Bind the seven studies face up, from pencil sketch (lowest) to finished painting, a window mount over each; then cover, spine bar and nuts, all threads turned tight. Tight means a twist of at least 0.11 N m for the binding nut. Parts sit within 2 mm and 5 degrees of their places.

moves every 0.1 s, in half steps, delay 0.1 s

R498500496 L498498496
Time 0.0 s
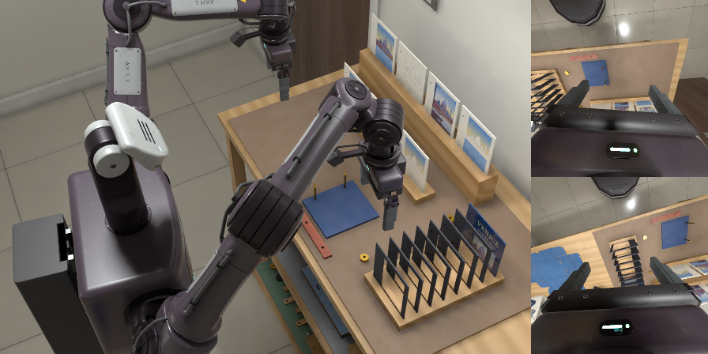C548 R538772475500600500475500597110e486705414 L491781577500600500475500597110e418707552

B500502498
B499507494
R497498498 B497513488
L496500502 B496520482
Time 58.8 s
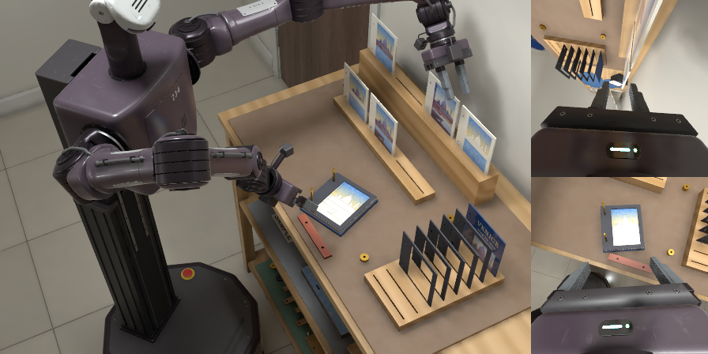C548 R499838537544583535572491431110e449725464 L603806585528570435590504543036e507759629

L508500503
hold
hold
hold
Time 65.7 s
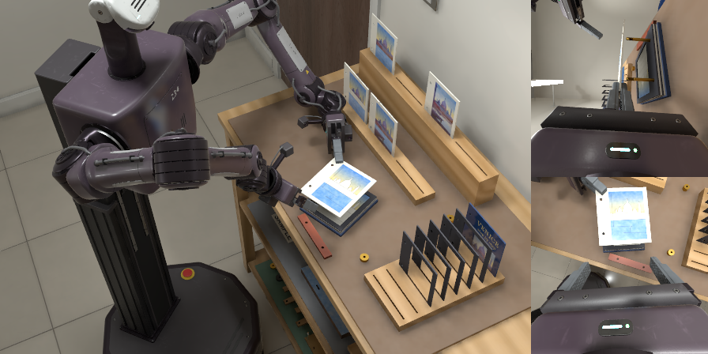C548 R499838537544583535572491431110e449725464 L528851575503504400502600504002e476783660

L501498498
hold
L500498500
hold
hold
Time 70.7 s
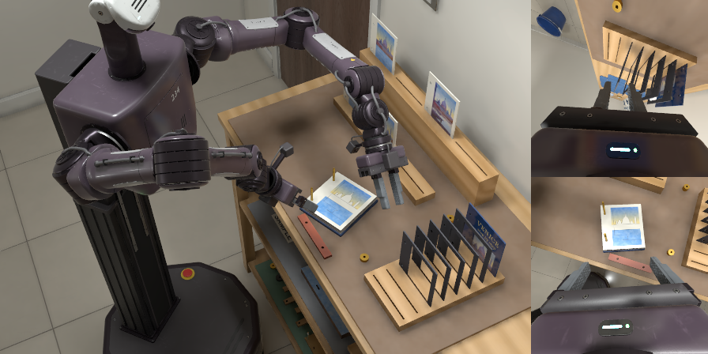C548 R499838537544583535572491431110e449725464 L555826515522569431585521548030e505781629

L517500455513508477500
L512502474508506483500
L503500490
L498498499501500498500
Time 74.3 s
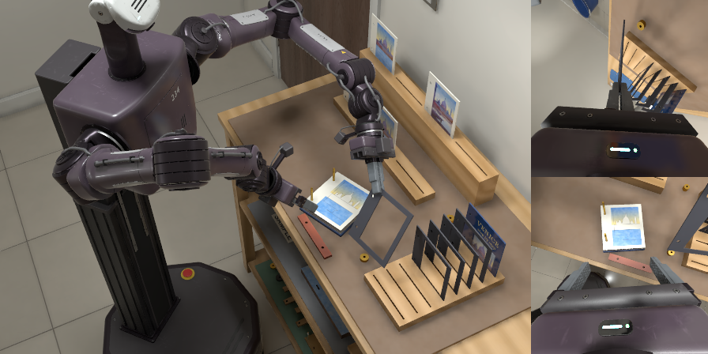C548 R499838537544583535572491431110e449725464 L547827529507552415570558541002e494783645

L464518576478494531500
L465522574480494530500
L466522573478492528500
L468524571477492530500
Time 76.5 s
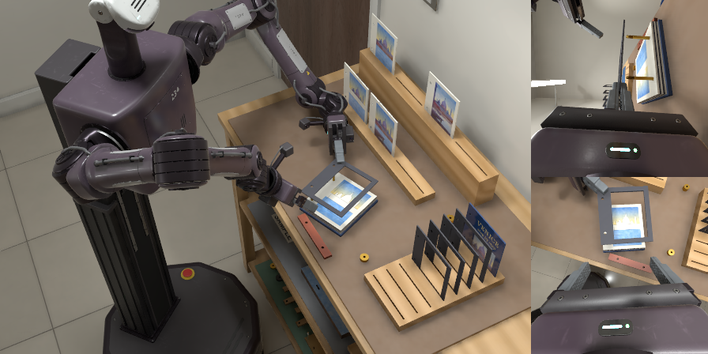C548 R499838537544583535572491431110e449725464 L529851575503502400503600502002e475785659

L497506500
L497510498
L497514498503500502500
L497516500506500505500
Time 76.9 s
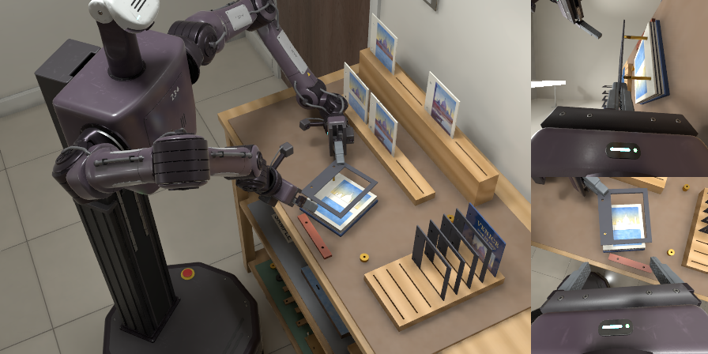C548 R499838537544583535572491431110e449725464 L529853575502502400503600502002e475786659

L497516500509500505500
L498516499509500505500
L498516499510500503500
L497516500509500502500
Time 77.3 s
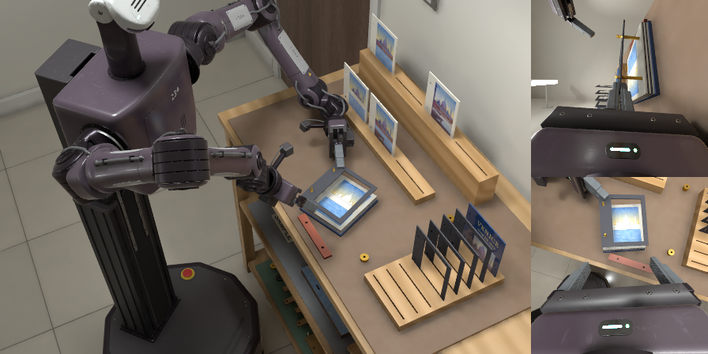C548 R499838537544583535572491431110e449725464 L529857575502508400500600508002e476786659

L497508500
L497502498502500501500
hold
hold
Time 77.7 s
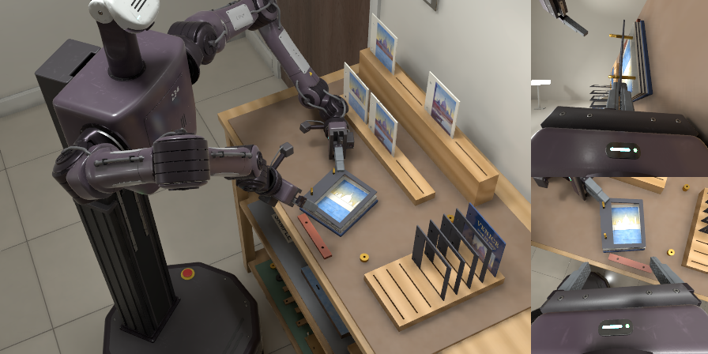C548 R499838537544583535572491431110e449725464 L529859575502512401498599512002e477785659

L497498500500500500524
hold
hold
hold
hold
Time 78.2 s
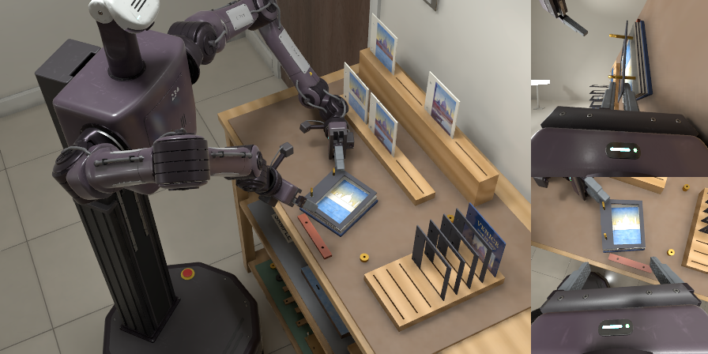C548 R499838537544583535572491431110e449725464 L529859575502512401498599512021e477785659

hold
L498498503501500498500
L496498525508500499500
L496496550514500501500
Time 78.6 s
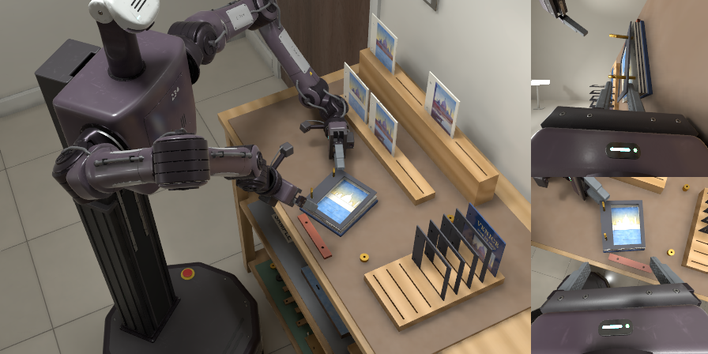C548 R499838537544583535572491431110e449725464 L529859575502513401498599513026e477785659

L497492563520500500500
L493484565522500497500
L484470553523502487500
L472460542520504478500
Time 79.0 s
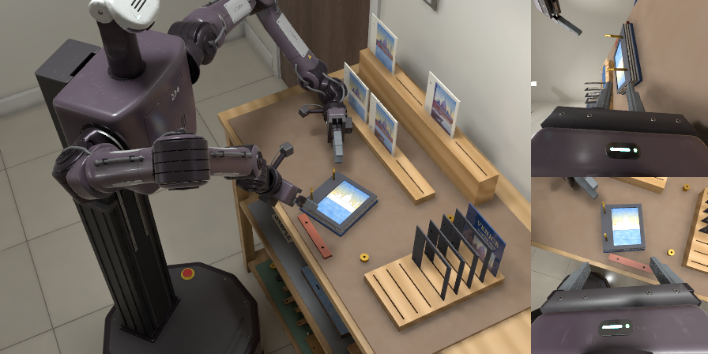C548 R499838537544583535572491431110e449725464 L529858588502526404499596526026e475773662

L467448543519506472500
L469438549520506470500
L477436553520508470500
L484440553519508469500
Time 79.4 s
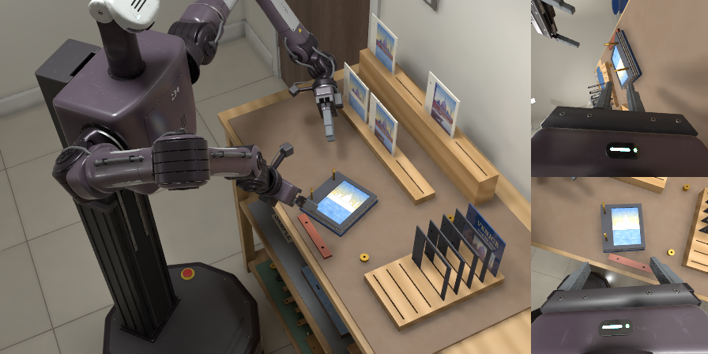C548 R499838537544583535572491431110e449725464 L523847598506541409518589541026e470751664

L494444554518510471500
L502448552516512472500
L511454551515514471500
L519460550515516471500
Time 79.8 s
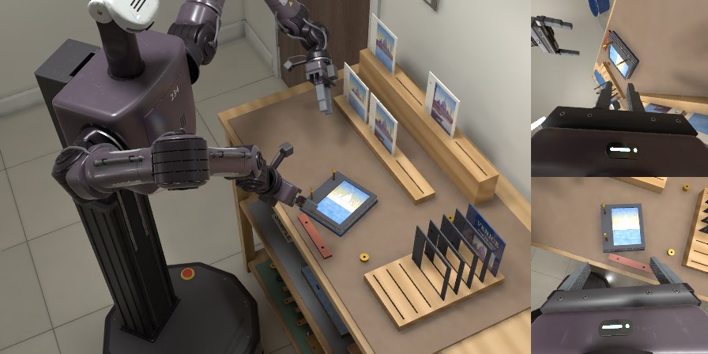C548 R499838537544583535572491431110e449725464 L522835610510552415541576551026e465733661

L525466550516516472500
L528472552516516472500
L530478553515518471500
L530480553515518471500
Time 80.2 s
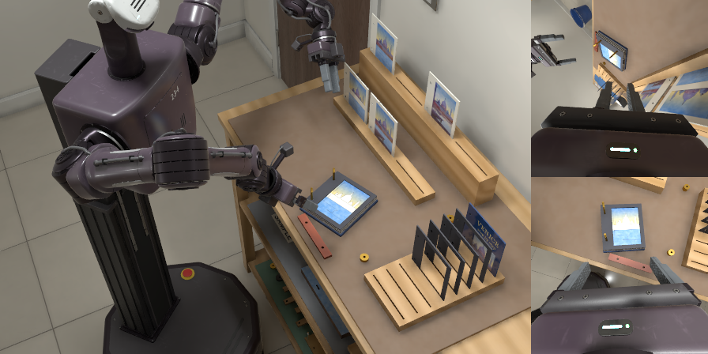C548 R499838537544583535572491431110e449725464 L526828620512559420559561553026e463727658

L528484555515518471500
L525486560516516472500
L518490565516514472500
L511492567515514471500
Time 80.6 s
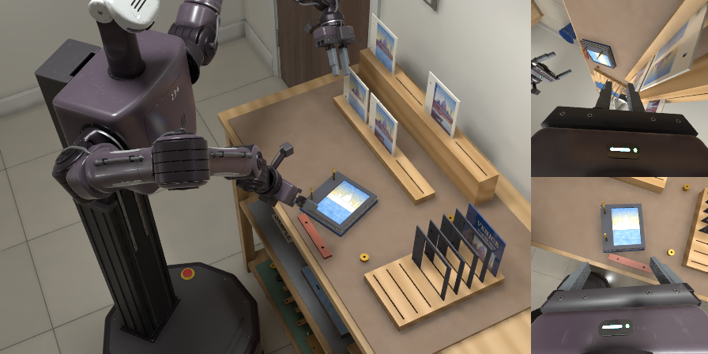C548 R499838537544583535572491431110e449725464 L533825633514565425578540549026e465726657

L504494569516512469500
L500498568516508469500
L503506558514506473500
L507512543512506479500
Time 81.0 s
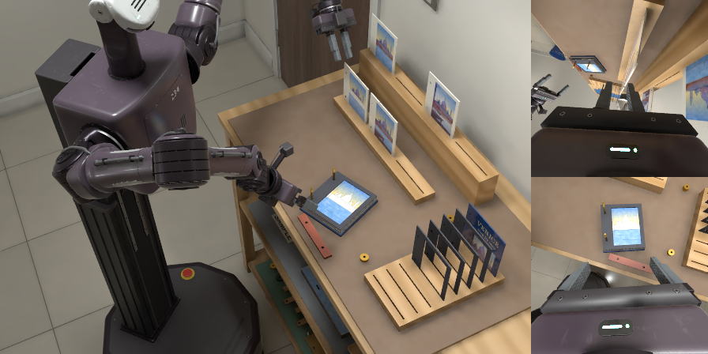C548 R499838537544583535572491431110e449725464 L536823650524570433589512544026e464726658

L506510522507504488500
hold
hold
hold
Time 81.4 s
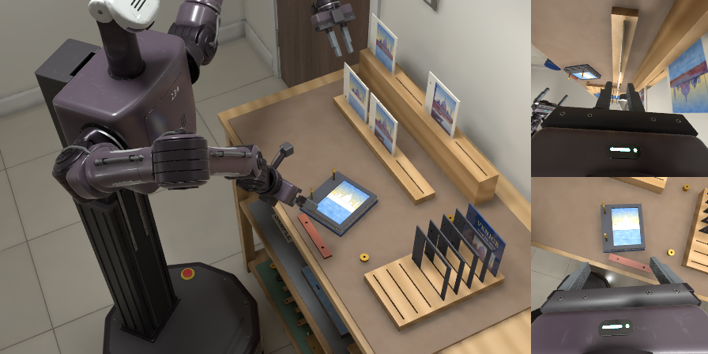C548 R499838537544583535572491431110e449725464 L538826656529571435591500541026e464729659

hold
L497498500
L501512493501500498490
L509538479e527520501
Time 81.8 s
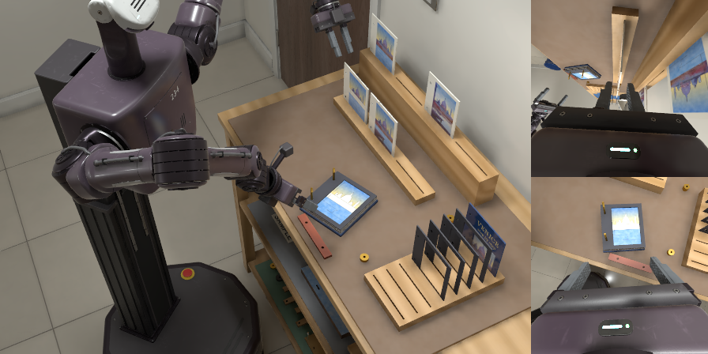C548 R499838537544583535572491431110e449725464 L538826656529571436591500542026e464729659

L510550475
L508544481
L503528490500498500500
hold
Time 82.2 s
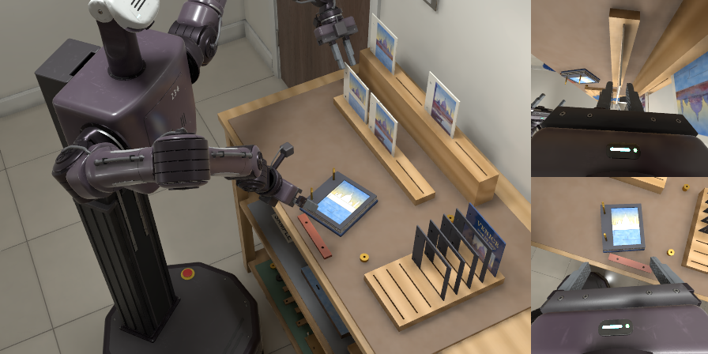C548 R499838537544583535572491431110e449725464 L540835652529571436591500541017e469733659

hold
L496496499
hold
hold
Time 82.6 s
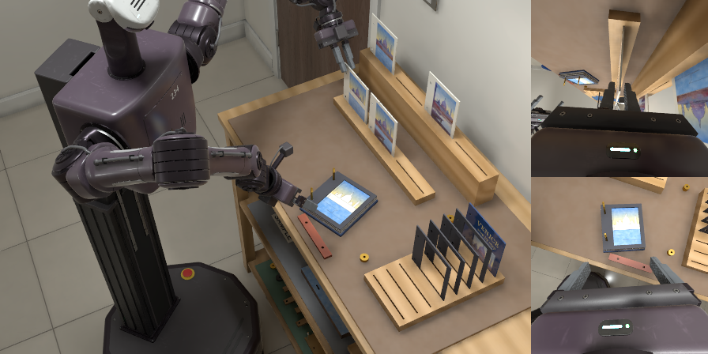C548 R499838537544583535572491431110e449725464 L540836652530571436591500542016e469734660

hold
hold
L496498499500500500484
hold
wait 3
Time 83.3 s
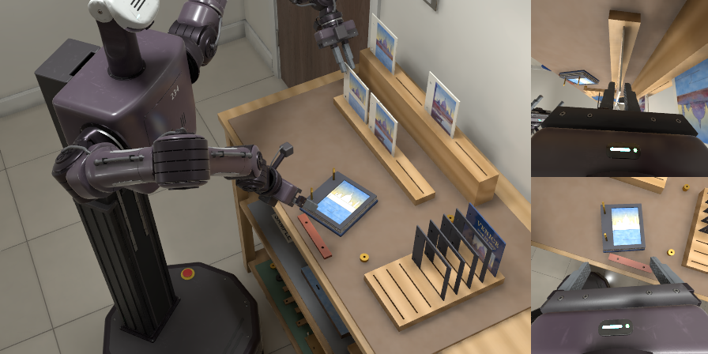C548 R499838537544583535572491431110e449725464 L540836652530571436591500542011e469734660

hold
L498494499
L498480499
L497462498
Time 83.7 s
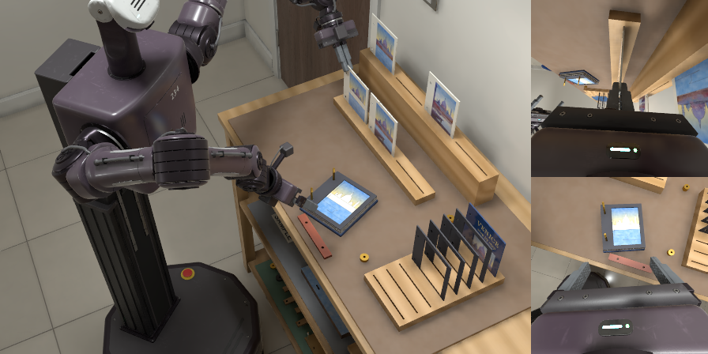C548 R499838537544583535572491431110e449725464 L540836652530571436591500542002e469733659

L496448499
L494442498499500502500
L483458492492498514500
L469478484483496525500
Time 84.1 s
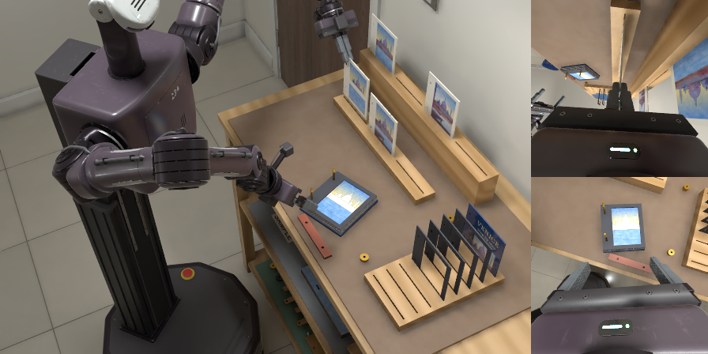C548 R499838537544583535572491431110e449725464 L540826652529571436591501542002e466727658

L465490473478494531500
L468492463478494531500
L471494450478494531500
L475496440478492531500
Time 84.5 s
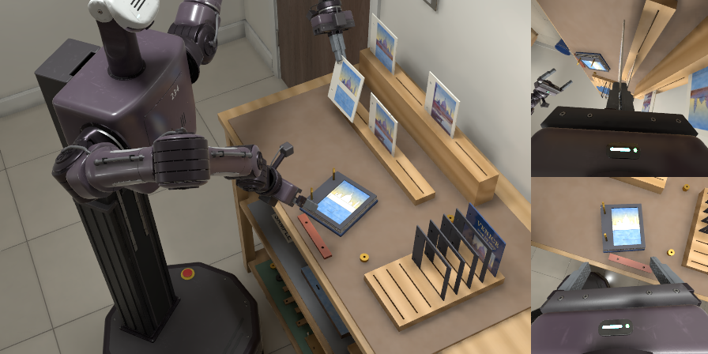C548 R499838537544583535572491431110e449725464 L533824646517566427586526544002e463728660

L480500434478492531500
L484502429480492530500
L489506423478492528500e510530510
L493508418477492530500
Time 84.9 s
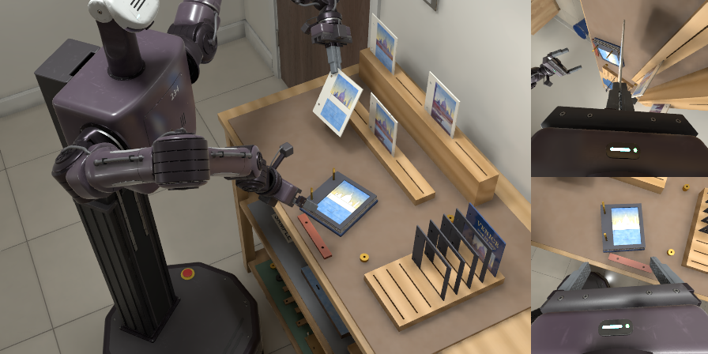C548 R499838537544583535572491431110e449725464 L529824632507556418574553542002e462732662

L495512415477492530500
L497514412478492528500
L499518410478490528500
L499520410478490528500
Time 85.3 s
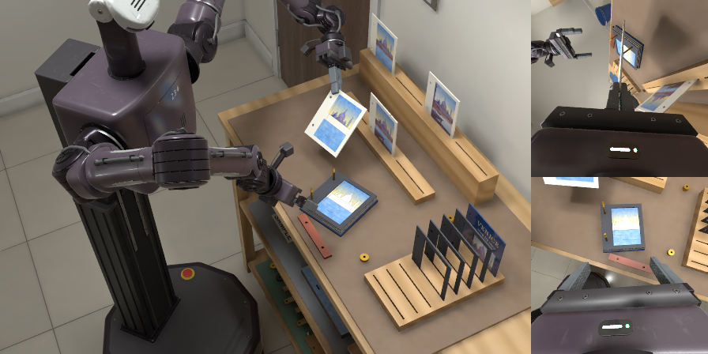C548 R499838537544583535572491431110e449725464 L529827614501542409556575535002e465741664

L500524412477490530500
L499528413478492531500
L499534416480492530500
L500538422480492530500
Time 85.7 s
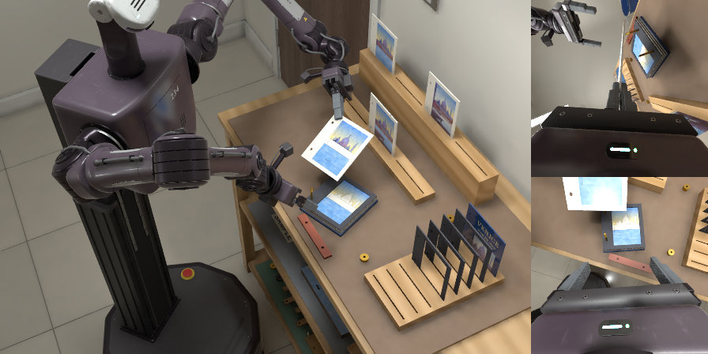C548 R499838537544583535572491431110e449725464 L529833594500526403535591524002e469755666

L497542429478492528500
L495546438480492530500
L495548458482494527500
L496542476485494519500
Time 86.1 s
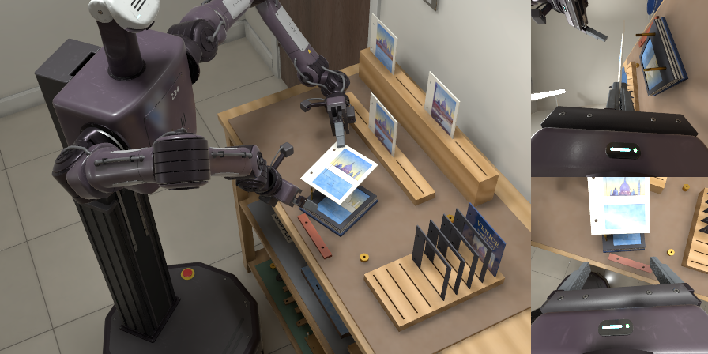C548 R499838537544583535572491431110e449725464 L529842578501510401511599510002e476772662

L496532489493496509500
L495522496
L496512499
L497506500
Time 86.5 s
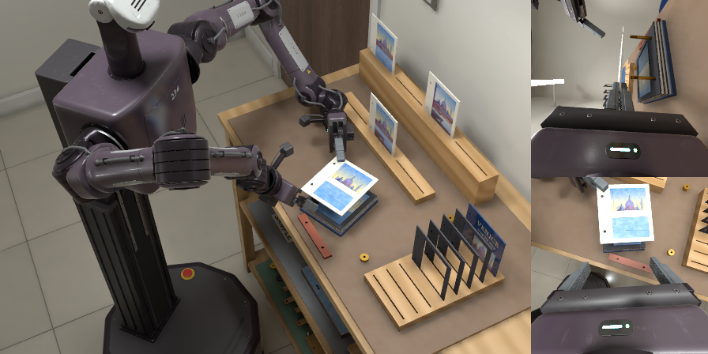C548 R499838537544583535572491431110e449725464 L529850575503503400502600503002e478782659

L497502500
hold
hold
L497500498500500500500
L497502498
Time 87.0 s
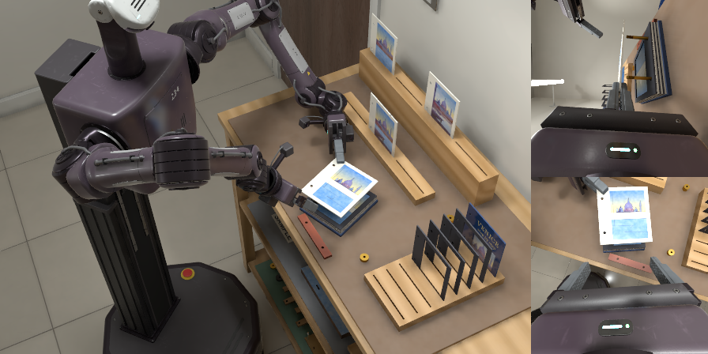C548 R499838537544583535572491431110e449725464 L529851575503504400502600504002e478783658

L498506499
L498508499
L497512498502500504500
L497516498505500506500
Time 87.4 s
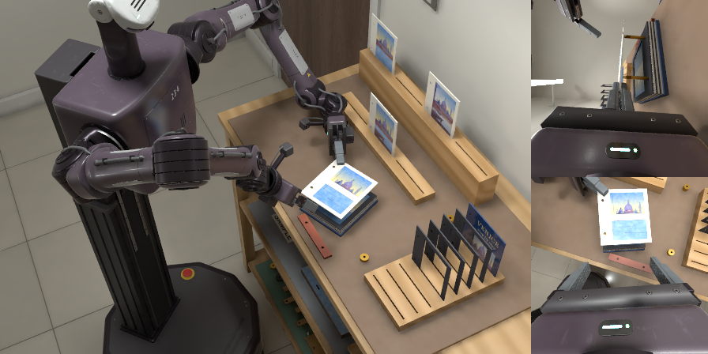C548 R499838537544583535572491431110e449725464 L529853575503504400502600504002e478784658

L498516499508500503500
L497516500509500502500
L497516500509500502500
L497516498507500501500
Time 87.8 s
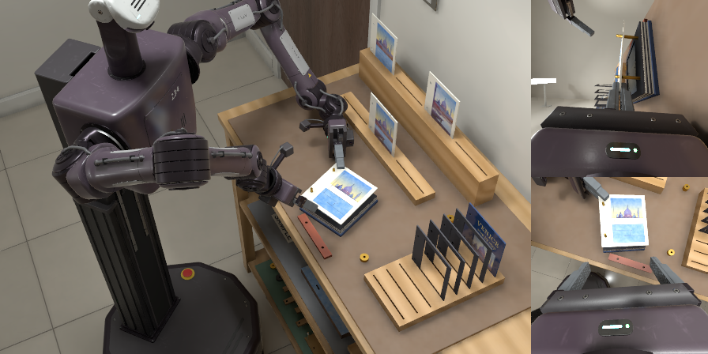C548 R499838537544583535572491431110e449725464 L529857575503509400499600509002e478784658

L497510498504500501500
hold
hold
hold
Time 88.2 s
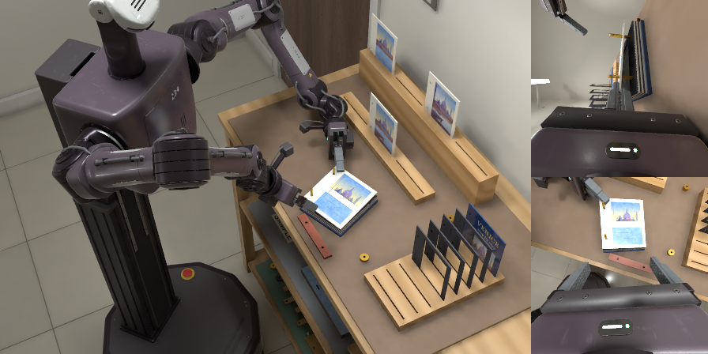C548 R499838537544583535572491431110e449725464 L529860575503513401498599512002e479784657

L497496500500500500518
hold
hold
L497498498
hold
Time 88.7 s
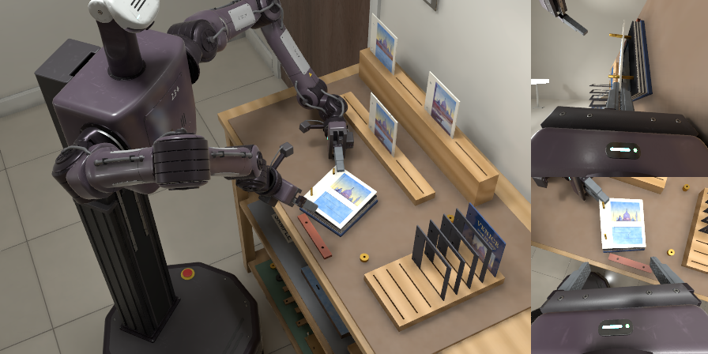C548 R499838537544583535572491431110e449725464 L529859575503513401498599513002e479784658

hold
hold
hold
L497498513503500500500
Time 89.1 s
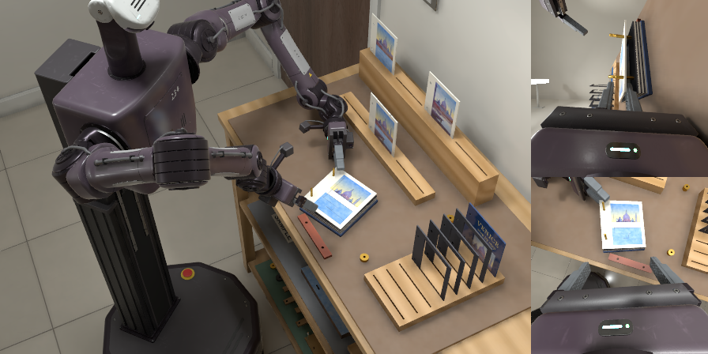C548 R499838537544583535572491431110e449725464 L529859575503512401498599512020e479784658

L498498539510500500500
L496494560517500501500
L496488568523502500500
L501480541523504493500
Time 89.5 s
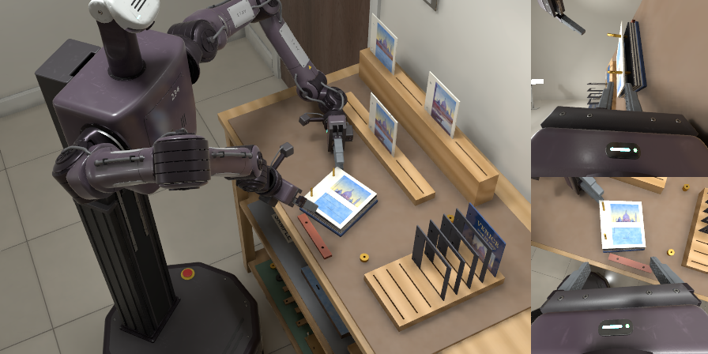C548 R499838537544583535572491431110e449725464 L529859582503519402497598519020e477778660

L509470495519508482500
L518464458516510472500
L524462440516512469500
L526462434518512471500
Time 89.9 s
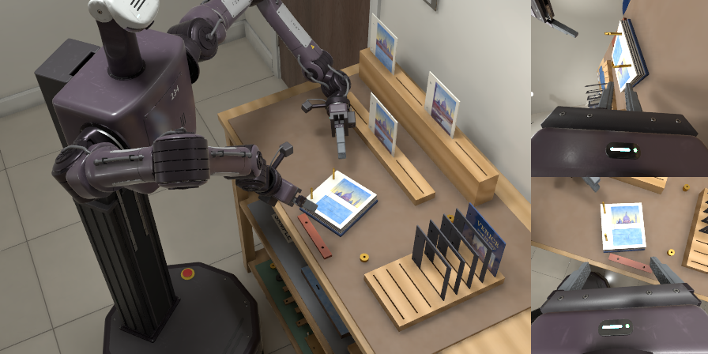C548 R499838537544583535572491431110e449725464 L531854584502534406511594534020e475768663

L528462431518512471500
L527462430518512471500
L528462428516512469500
L529462426516510469500
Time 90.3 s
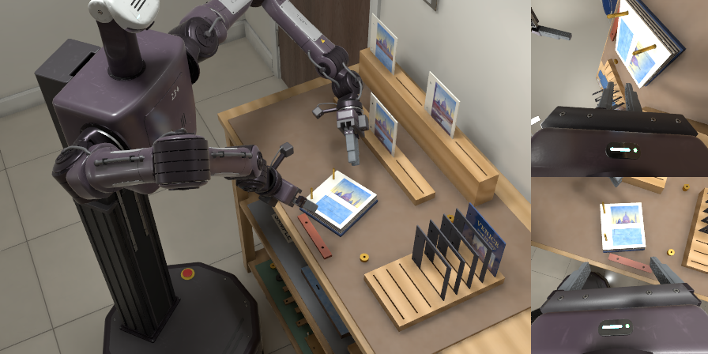C548 R499838537544583535572491431110e449725464 L538846569502545411534583543020e477768662

L530464425518510471500
L530464425518512471500
L532466423516512469500
L533468425516510469500
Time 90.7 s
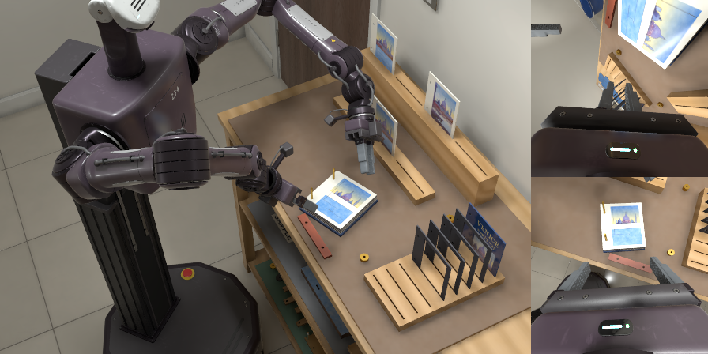C548 R499838537544583535572491431110e449725464 L545838552506555417556567549020e484773657

L533468425518510471500
L532468423518512471500
L533472422516512469500
L533476422516510469500e552504429
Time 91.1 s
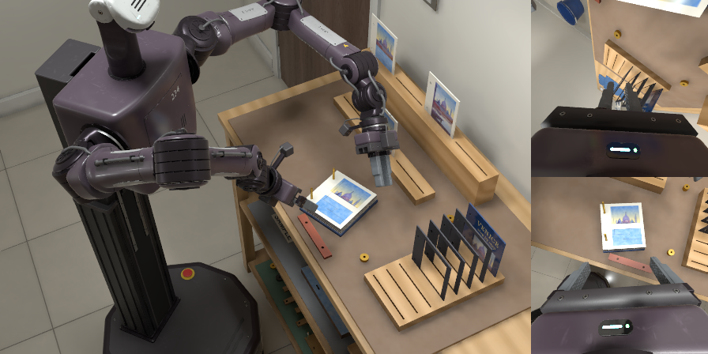C548 R499838537544583535572491431110e449725464 L553831535513563424574546550020e495778645

L534476420516510469500e552496424
L536478421516512469500e547494420
L535484426518512471500
L532488436516510472500
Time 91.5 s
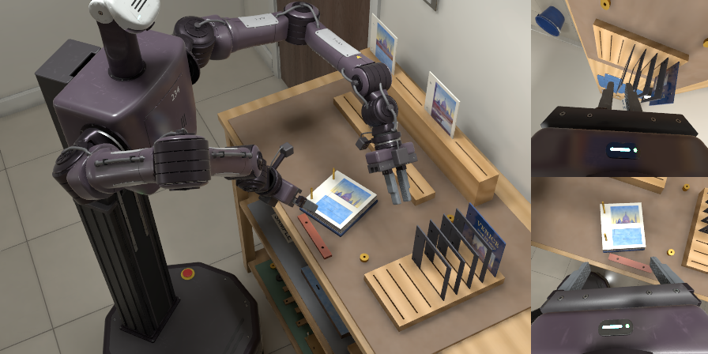C548 R499838537544583535572491431110e449725464 L561827518521568430586521547020e506778630

L526496454514508475500
L517500475509506482500
L506500492
hold
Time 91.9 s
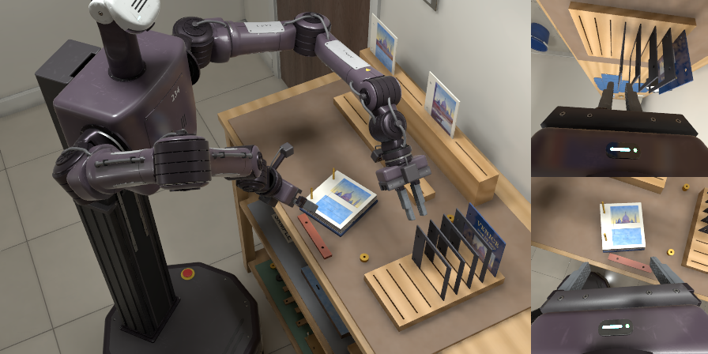C548 R499838537544583535572491431110e449725465 L568826507529571436591501542020e511777618

hold
hold
L502524484500500500496
L509550472
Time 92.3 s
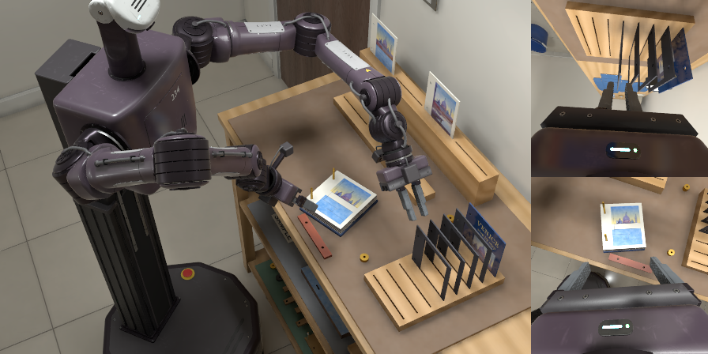C548 R499838537544583535572491431110e449725465 L568826508530571436591500542020e511777618

L508552473
L504536485
L499518494
hold
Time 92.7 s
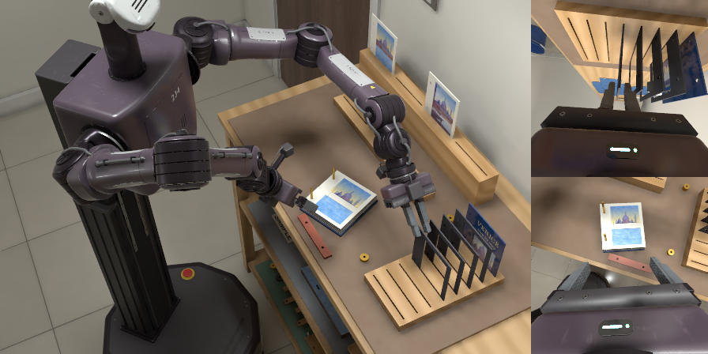C548 R499838537544583535572491431110e449725464 L570836503529571436591500542016e511781612

hold
hold
hold
hold
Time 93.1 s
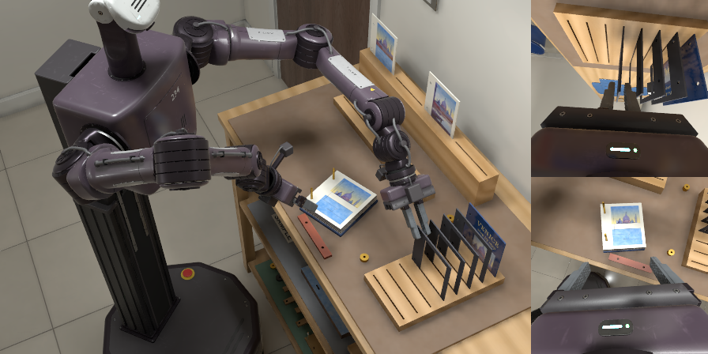C548 R499838537544583535572491431110e449725465 L570837503530571436591500542016e511781612

L497496500500500500484
hold
hold
hold
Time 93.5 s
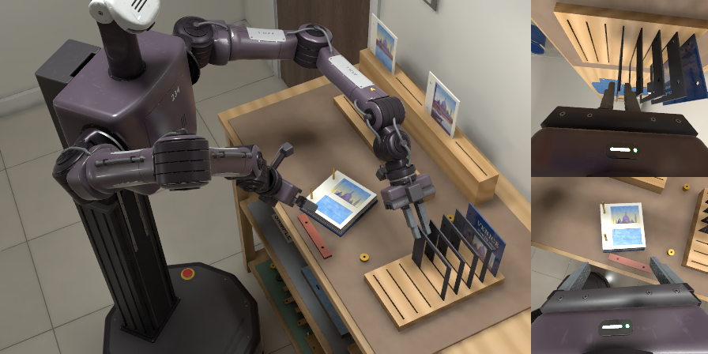C548 R499838537544583535572491431110e449725465 L570836503529571436591500542012e511781612

hold
hold
L496490499
L496474499
L497454498
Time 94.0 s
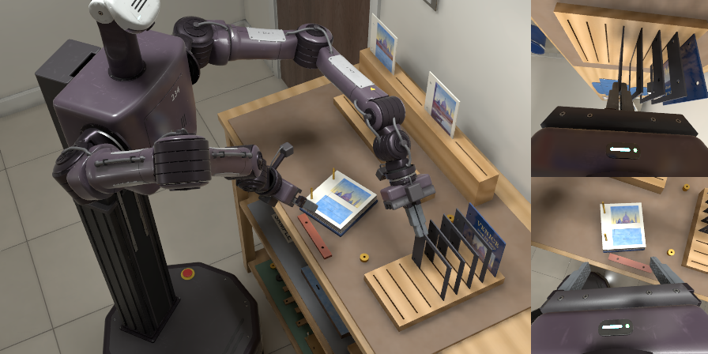C548 R499838537544583535572491431110e449725465 L570836503529571436591500542002e511781612

L496444499e507470498
L491452508495498506500e503478510
L482474524485494519500
L471494538479494527500
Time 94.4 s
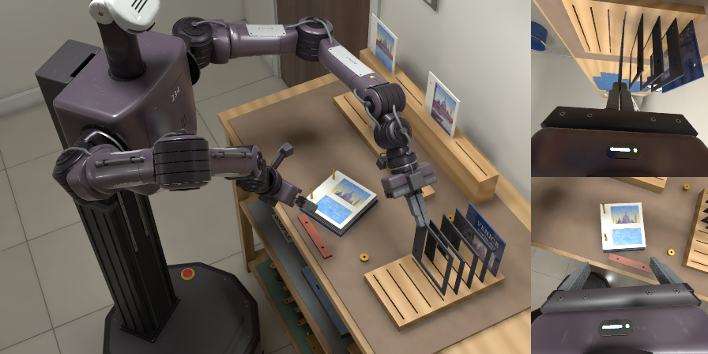C548 R499838537544583535572491431110e449725464 L570826503529570435590502543002e512776613

L464504550478494531500
L459510559478494531500
L457514562477492530500
L457514562477492530500
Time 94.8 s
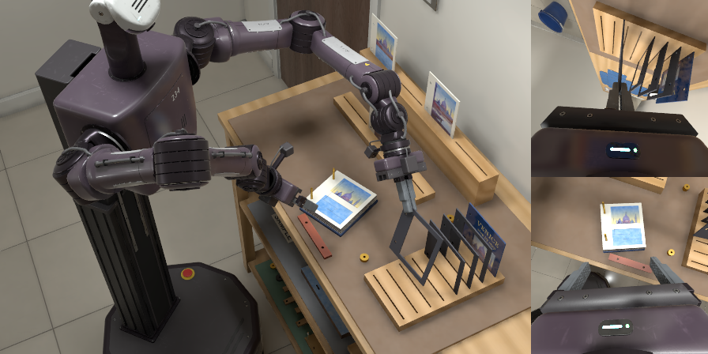C548 R499838537544583535572491431110e449725464 L563826514517564425585529545002e506780627

L457514562477494530500
L455516564477494530500
L456516567478494531500
L457514568480494530500
